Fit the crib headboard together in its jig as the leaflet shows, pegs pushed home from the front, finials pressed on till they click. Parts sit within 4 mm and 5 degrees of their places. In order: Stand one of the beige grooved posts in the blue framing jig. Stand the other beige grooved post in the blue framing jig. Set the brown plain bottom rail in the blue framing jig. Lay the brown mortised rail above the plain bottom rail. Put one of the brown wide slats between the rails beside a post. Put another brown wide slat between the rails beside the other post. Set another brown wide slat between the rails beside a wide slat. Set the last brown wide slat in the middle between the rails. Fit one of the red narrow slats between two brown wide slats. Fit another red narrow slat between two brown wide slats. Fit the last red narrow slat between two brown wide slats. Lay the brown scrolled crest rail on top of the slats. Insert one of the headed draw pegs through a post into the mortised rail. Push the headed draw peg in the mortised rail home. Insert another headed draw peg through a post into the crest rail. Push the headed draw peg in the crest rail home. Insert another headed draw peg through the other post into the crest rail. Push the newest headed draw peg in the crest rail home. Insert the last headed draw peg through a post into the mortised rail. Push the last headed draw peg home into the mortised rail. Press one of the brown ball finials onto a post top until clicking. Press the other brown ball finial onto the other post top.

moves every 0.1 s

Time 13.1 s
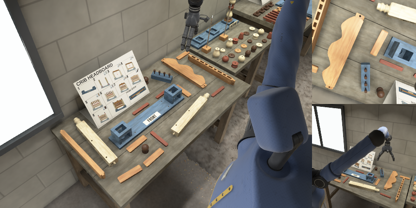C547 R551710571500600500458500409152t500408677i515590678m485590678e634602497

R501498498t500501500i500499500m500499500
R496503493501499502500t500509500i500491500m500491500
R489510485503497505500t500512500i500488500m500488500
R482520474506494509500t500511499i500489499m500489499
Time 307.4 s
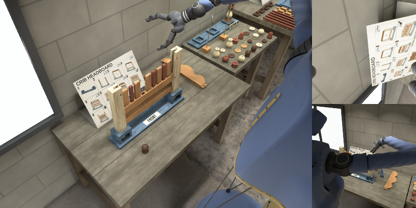C547 R499691557418557508542567439141t500417676i515580678m485581678e674626576

B510454523
B510453523
B510453523
B510454522
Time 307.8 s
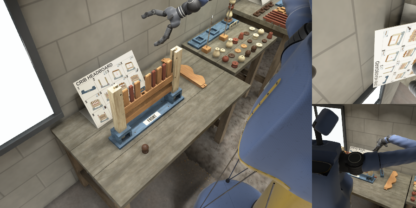C547 R494691567418557502546567442142t500417676i515581678m485581678e668626597

B510456521
B508456524
B506459522
B505465516
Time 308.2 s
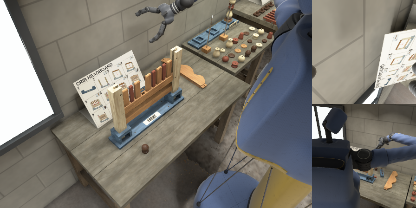C547 R487691574418558497549567445142t500417676i515581678m485581678e664628615

B505472512
B506480509
B506486506
B505492503
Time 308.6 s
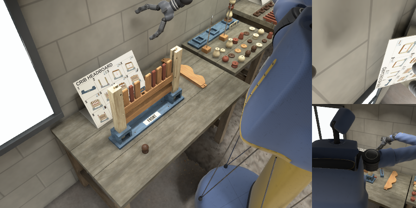C547 R486691580418557494551567447142t500417676i515581678m485581678e660627626

hold
hold
hold
hold
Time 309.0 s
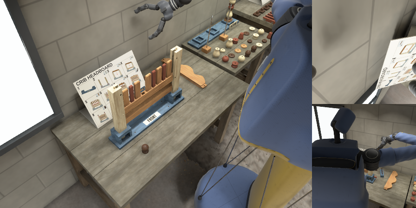C547 R485691580418557494551568447142t500417676i515581678m485581678e660627627

hold
hold
hold
hold
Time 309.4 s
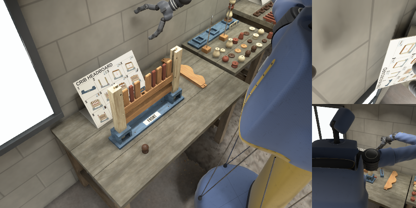C547 R485691580418557494551567447142t500417676i515581678m485581678e660628627

hold
hold
hold
R505511496503498498500
